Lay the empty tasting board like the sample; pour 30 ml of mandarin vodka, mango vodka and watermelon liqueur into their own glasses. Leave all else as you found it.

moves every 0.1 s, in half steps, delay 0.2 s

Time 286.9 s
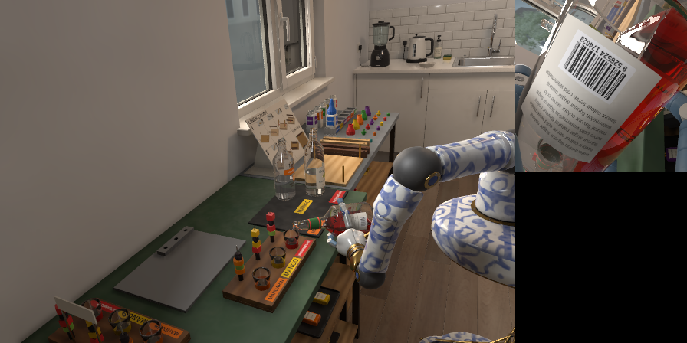C523 R550664510489501599499600499099t500415644i545534647m480525647e576585435

hold
hold
hold
hold
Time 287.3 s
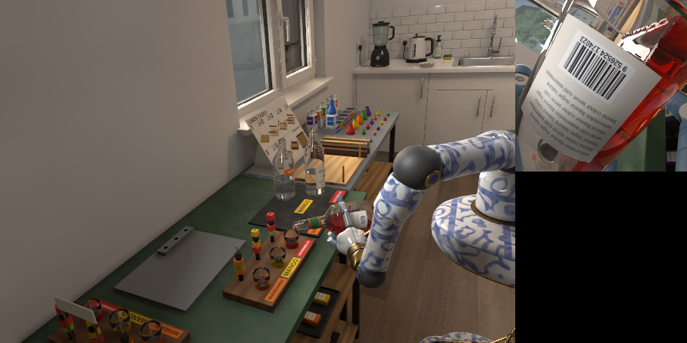C523 R551663510489500599501600500099t500415644i545534647m480525647e576584435

hold
R500494500
R502494499499500498500
R503494501
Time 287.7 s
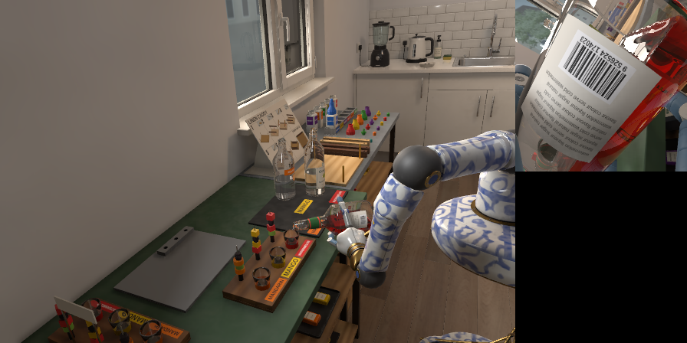C523 R551663510489500599501600500099t500415644i545534647m480525647e576585435

hold
R500496500499500498500
hold
hold
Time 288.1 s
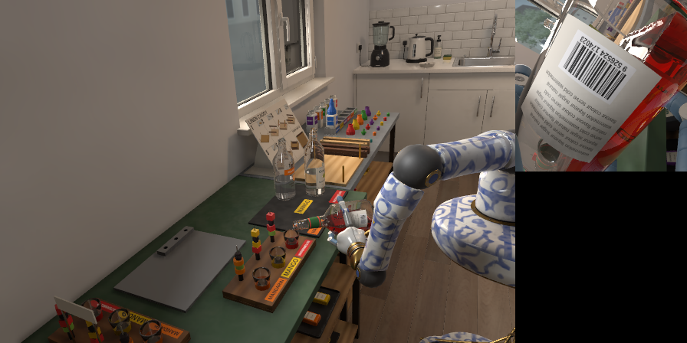C523 R551663510489500599502600500099t500415644i545534647m480525647e576584435

R502494499499500498500
hold
R500494500501500497500
hold
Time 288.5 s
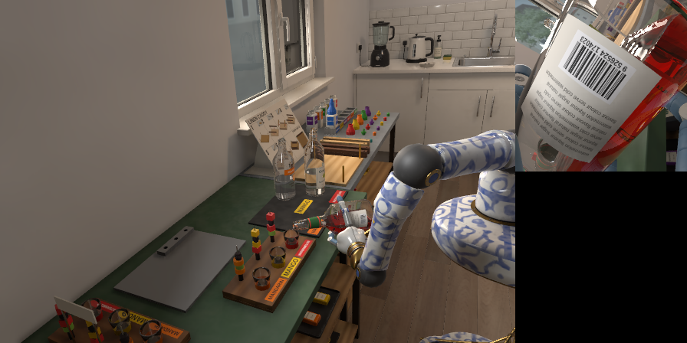C523 R551662510489500599502600500099t500415644i545534647m480525647e576584435

hold
hold
R502496499499500498500
R502494499499500496500
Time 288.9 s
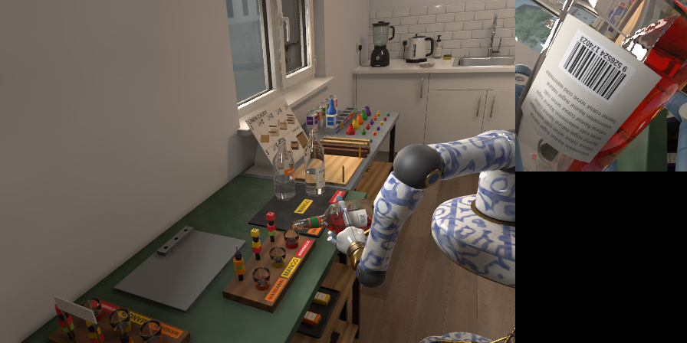C523 R551662510489500599503600501099t500415644i545534647m480525647e576584435

hold
hold
hold
hold
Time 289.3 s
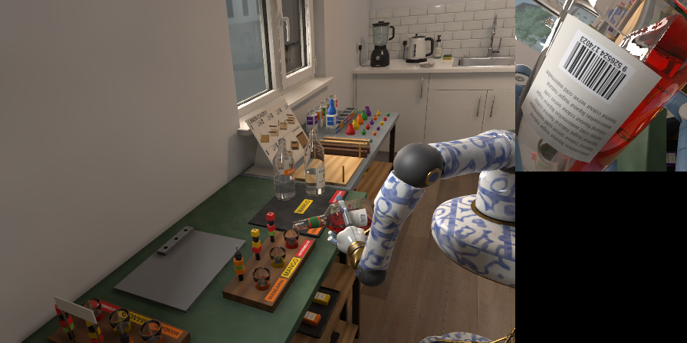C523 R551662509489500599504600500099t500415644i545534647m480525647e576583435

R501494502501500497500
hold
hold
R502496499
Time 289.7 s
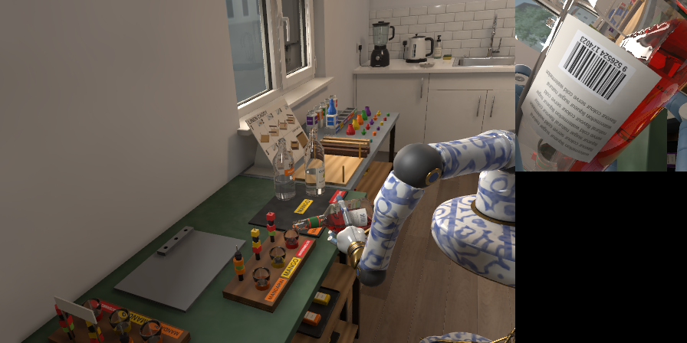C523 R551662510489499599505600501099t500415644i545534647m480525647e576583435

hold
hold
hold
R500494500499500498500
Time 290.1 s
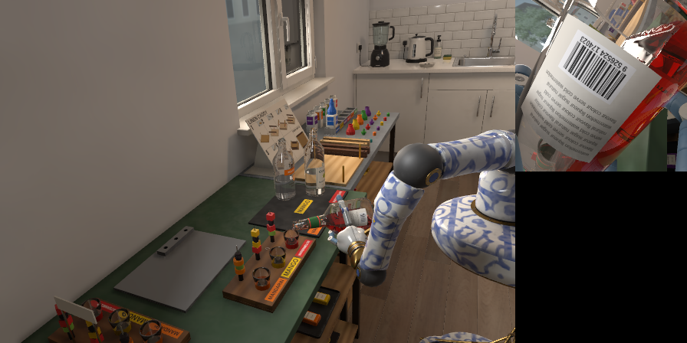C523 R551662510489499599505600501099t500415644i545534647m480525647e576583435

R500492500499500496500
hold
hold
hold
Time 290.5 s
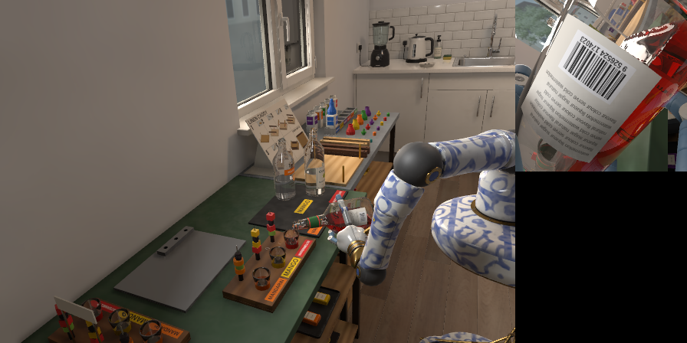C523 R551661510489500599506600501099t500415644i545534647m480525647e576583435

hold
hold
hold
hold
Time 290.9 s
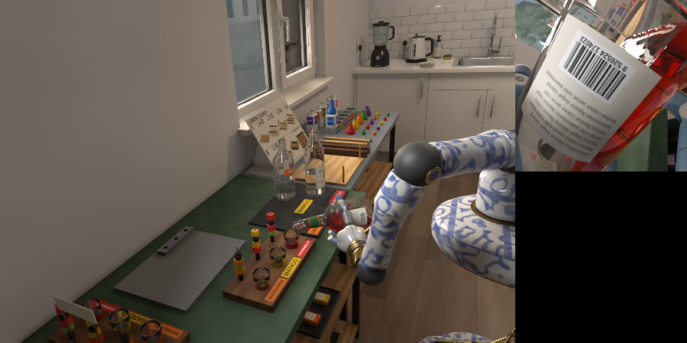C523 R551661510489500599506600501099t500415644i545534647m480525647e576583435

hold
hold
hold
hold
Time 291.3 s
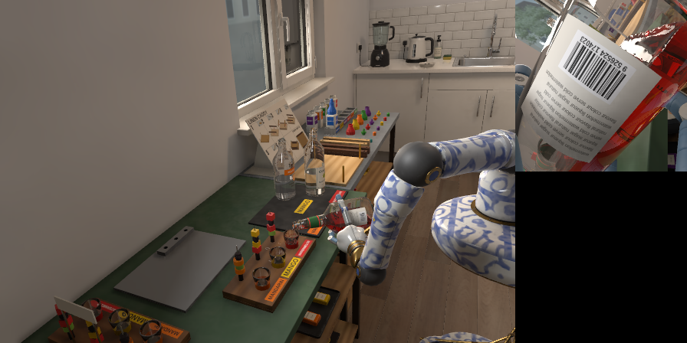C523 R551661510489500599506600501099t500415644i545534647m480525647e576583435

hold
hold
hold
hold
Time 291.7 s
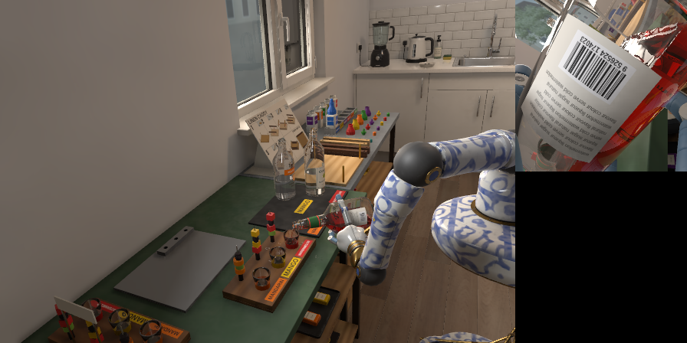C523 R551661510489500599506600501099t500415644i545534647m480525647e576583435

hold
hold
hold
hold
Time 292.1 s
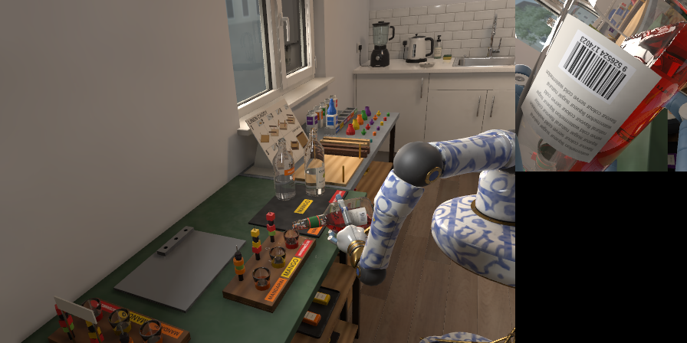C523 R551661510489500599506600501099t500415644i545534647m480525647e576583435

hold
hold
hold
hold
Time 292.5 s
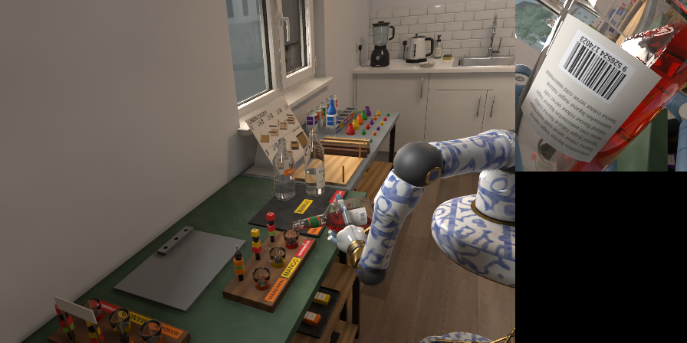C523 R551661510489500599506600501099t500415644i545534647m480525647e576583435

hold
hold
hold
hold
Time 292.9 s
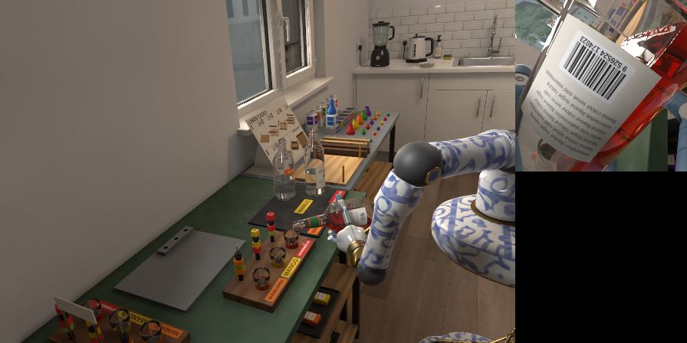C523 R551661510489500599506600501099t500415644i545534647m480525647e576583435

hold
hold
hold
hold
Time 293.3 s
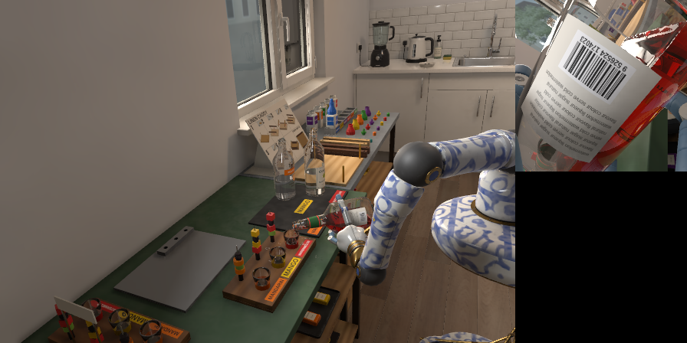C523 R551661510489500599506600501099t500415644i545534647m480525647e576583435

hold
hold
hold
hold
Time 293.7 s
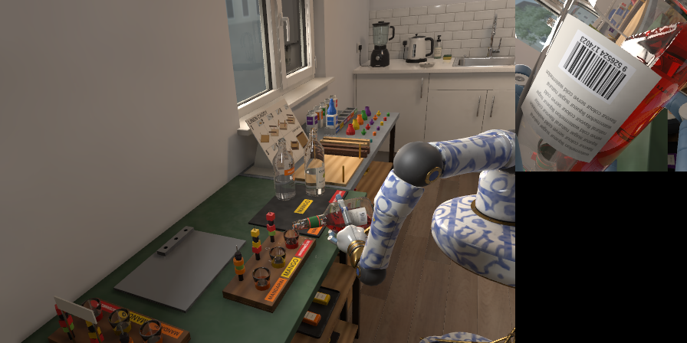C523 R551661510489500599506600501099t500415644i545534647m480525647e576583435

hold
hold
hold
hold
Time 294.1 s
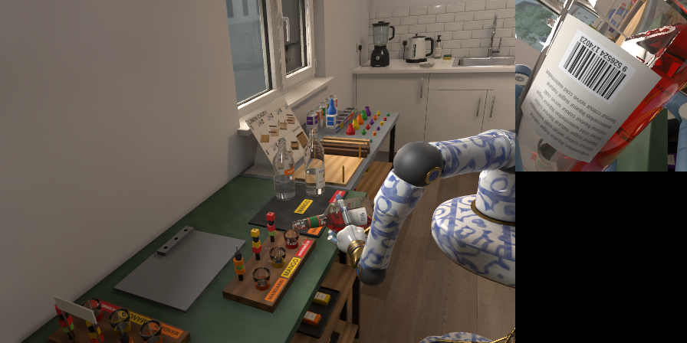C523 R551661510489500599506600501099t500415644i545534647m480525647e576583435

hold
hold
hold
hold
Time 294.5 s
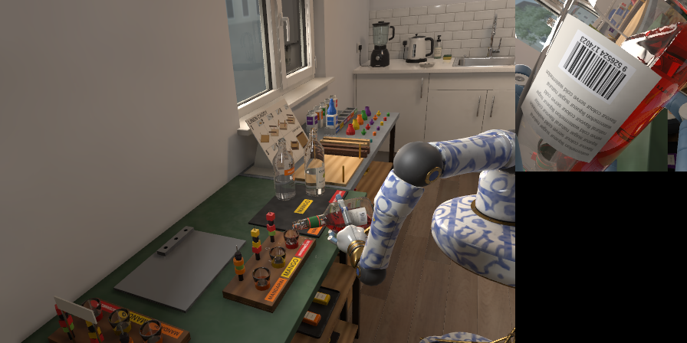C523 R551661510489500599506600501099t500415644i545534647m480525647e576583435

hold
hold
hold
hold
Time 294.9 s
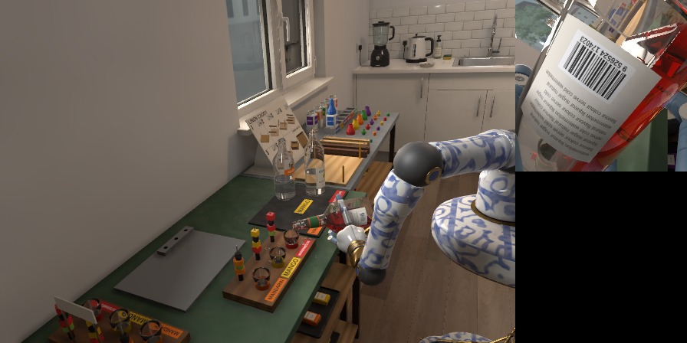C523 R551661510489500599506600501099t500415644i545534647m480525647e576583435

hold
hold
hold
hold
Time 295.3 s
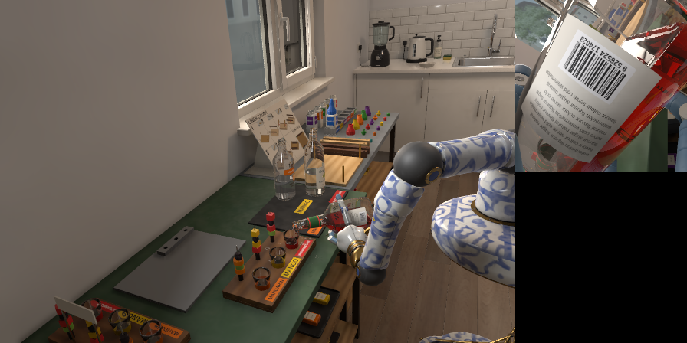C523 R551661510489500599506600501099t500415644i545534647m480525647e576583435

hold
hold
hold
hold
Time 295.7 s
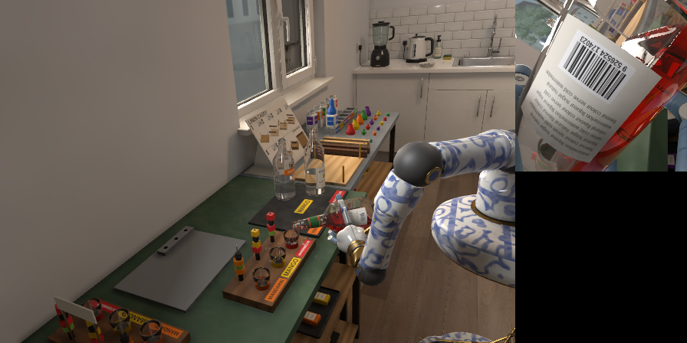C523 R551661510489500599506600501099t500415644i545534647m480525647e576583435

hold
hold
hold
hold
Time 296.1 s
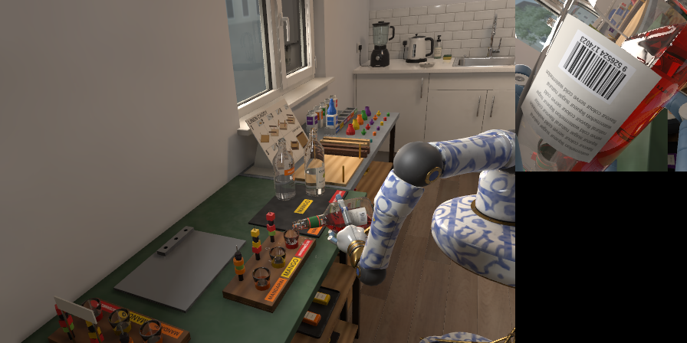C523 R551661510489500599506600501099t500415644i545534647m480525647e576583435

hold
hold
hold
hold
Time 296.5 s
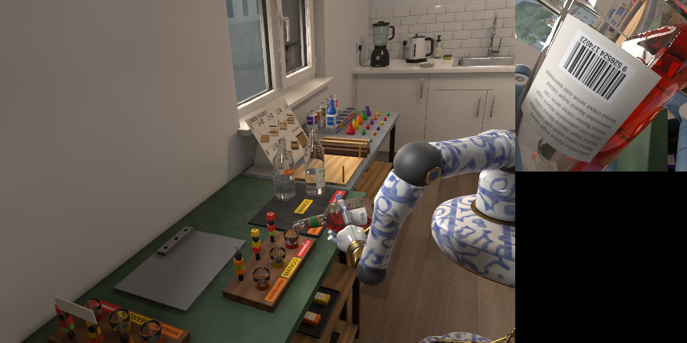C523 R551661510489500599506600501099t500415644i545534647m480525647e576583435

hold
hold
hold
hold
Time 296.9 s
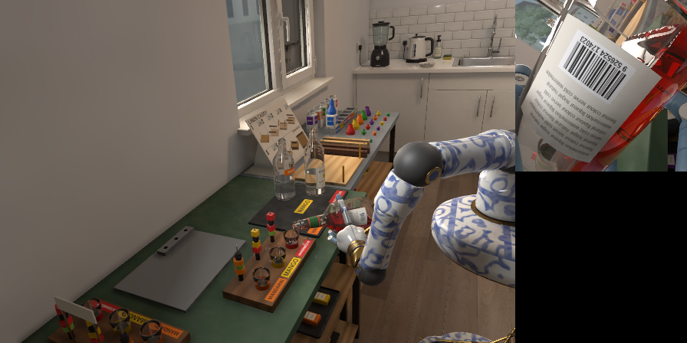C523 R551661510489500599506600501099t500415644i545534647m480525647e576583435

hold
R502496499501500497500
hold
hold
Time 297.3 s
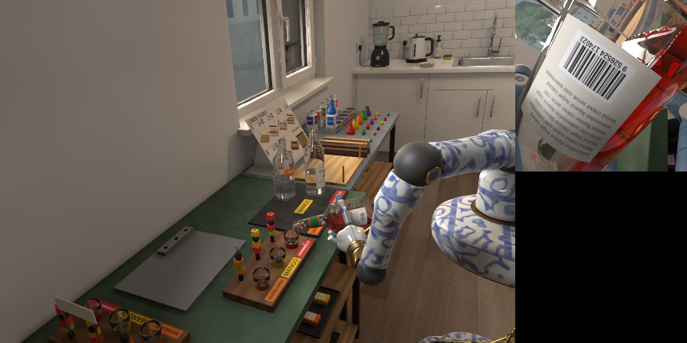C523 R551661510489500599506600501099t500415644i545534647m480525647e576583435

hold
hold
hold
hold
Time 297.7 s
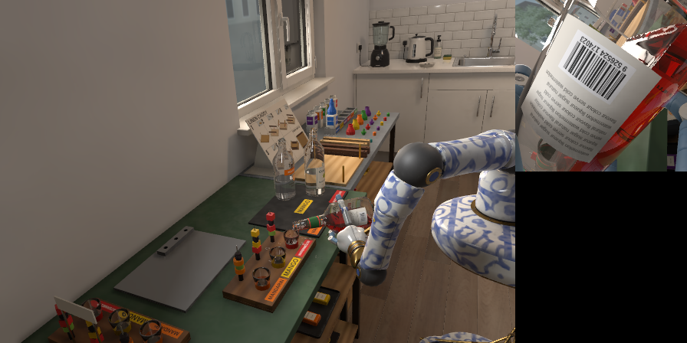C523 R551661510489499599506600501099t500415644i545534647m480525647e576583435

hold
hold
hold
hold
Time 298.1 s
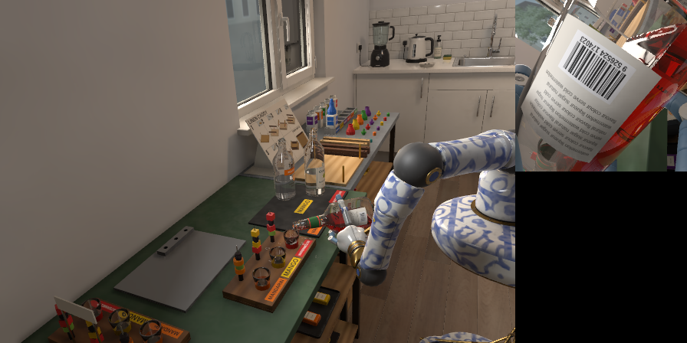C523 R551661510489499599506600501099t500415644i545534647m480525647e576583435

hold
hold
hold
hold
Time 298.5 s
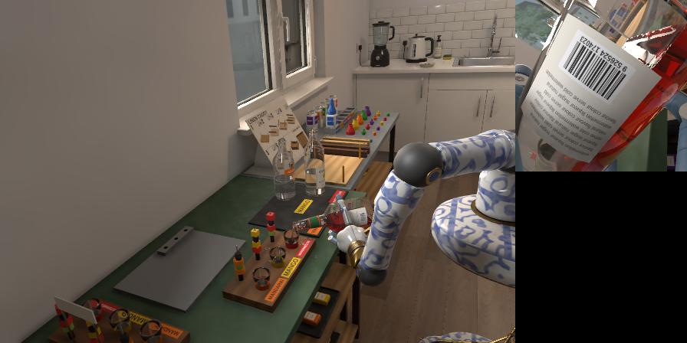C523 R551661510489499599506600501099t500415644i545534647m480525647e576583435

hold
hold
hold
hold
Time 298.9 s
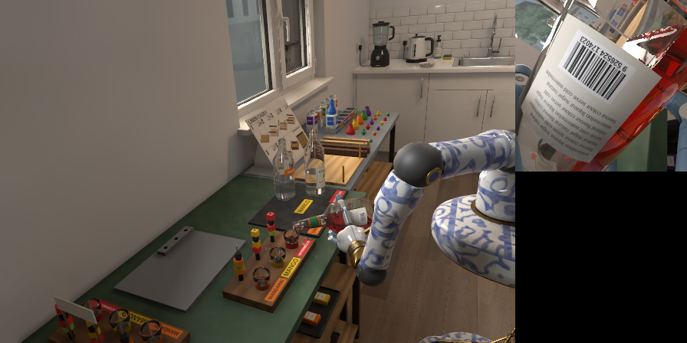C523 R551661510489499599506600501099t500415644i545534647m480525647e576583435

R500494500
hold
R503496501499502498500
hold
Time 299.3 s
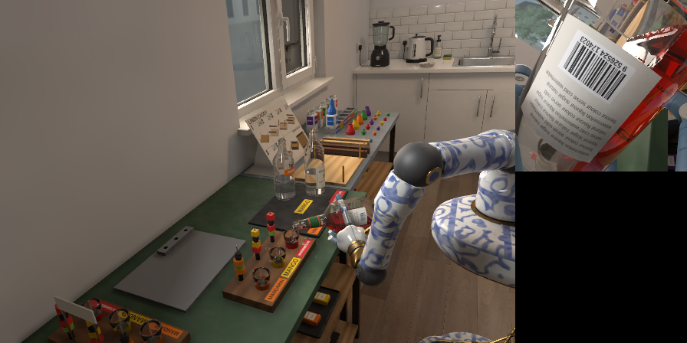C523 R551661510489499599506600501099t500415644i545534647m480525647e576583435

R500496500
hold
hold
hold
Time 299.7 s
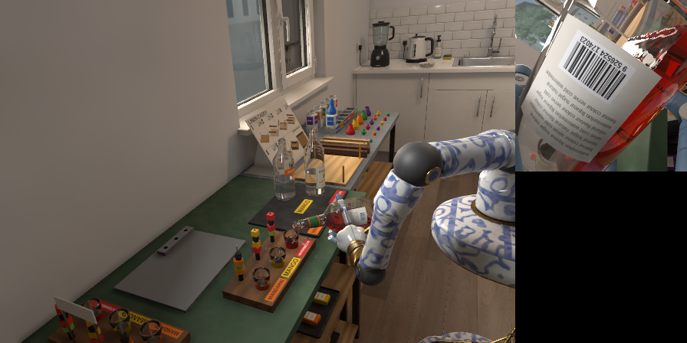C523 R551661510490499599507600501099t500415644i545534647m480525647e576583435

hold
R500504500498498505500
R500508500496498508500
R500506500498500505500
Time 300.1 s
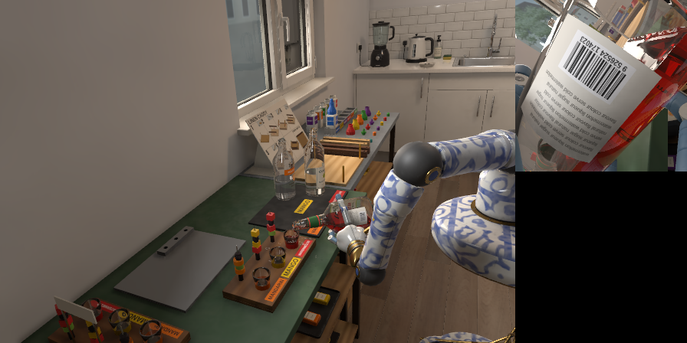C523 R551661510490500599506600501099t500415644i545533647m480525647e576583435

hold
R500502500499500504500
R499506498498500507500
R499504498
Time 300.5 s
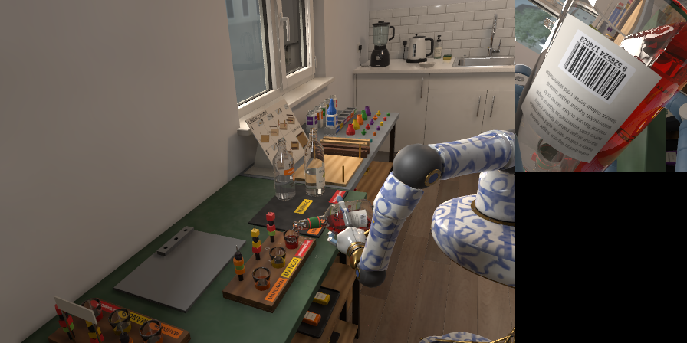C523 R551663510489500599502600500099t500415644i545534647m480525647e576584435

R500500500
hold
hold
R492490507496500514500
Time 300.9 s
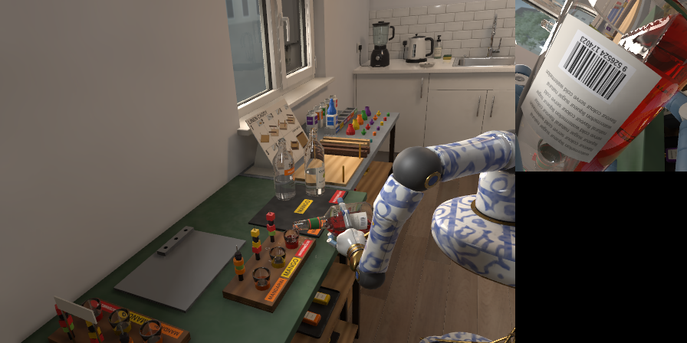C523 R551664509489501599499600499099t500415644i545534647m480525647e576585435

R482484515492500530500
R479482518492500537500
R480482515491498535500
R477480519490496533500
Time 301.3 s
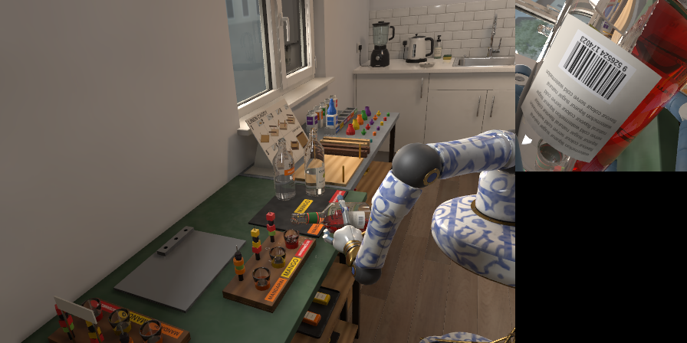C523 R548663512489503599483598495099t500415644i545534647m480525647e576584436

R472478523488494534500
R465474527485490531500
R460472531485486529500
R459472533484484527500
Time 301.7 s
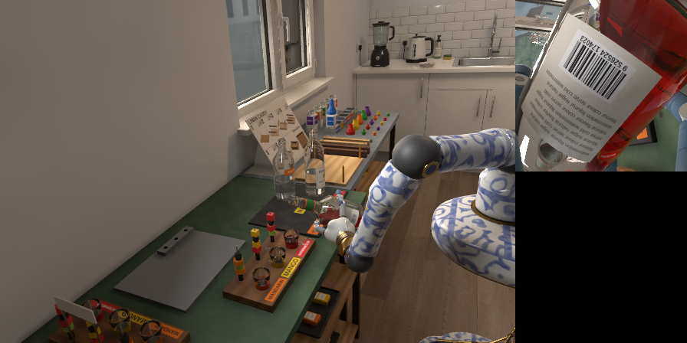C523 R541659516485508598457589486099t500415644i545534647m480525647e576579437

R459474533484484527500
R457476534484482527500
R453480535486482526500
R454484537486484526500
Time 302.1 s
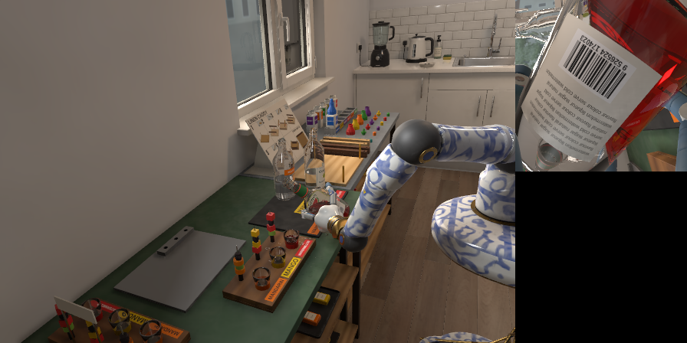C523 R531654523471515594441575470099t500415644i545533647m480525647e576572440

R452486538484482527500
R449486537484482527500
R448488539484482527500
R446490540486482526500
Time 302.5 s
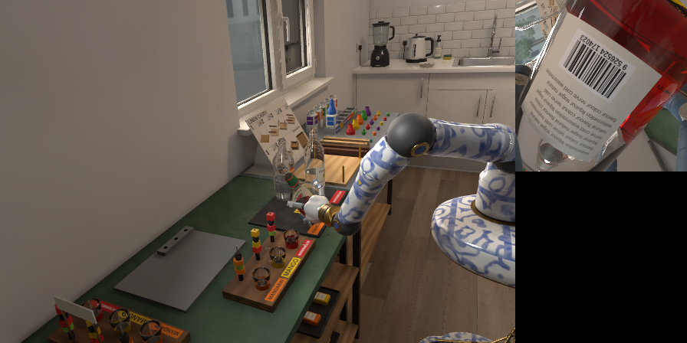C523 R520652532455519588431556453099t500415644i545533647m480525647e575570445

R444492541484482527500
R446492540486484526500
R449494537488484525500
R454494531488484521500
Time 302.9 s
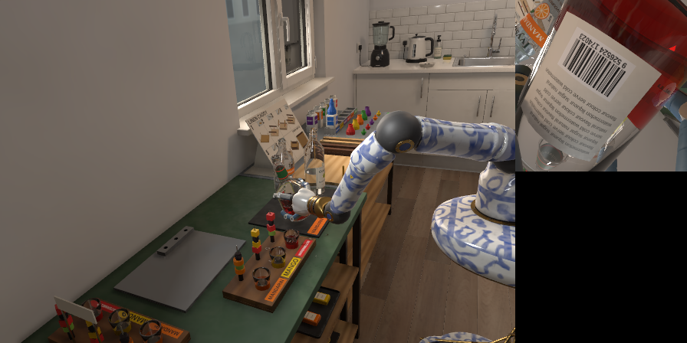C523 R507651540441518579428533439099t500414644i546533647m481524647e572571455

R455494530489486518500
R452494534491490516500
R447496535493492511500e490530539
R452500532498494505500
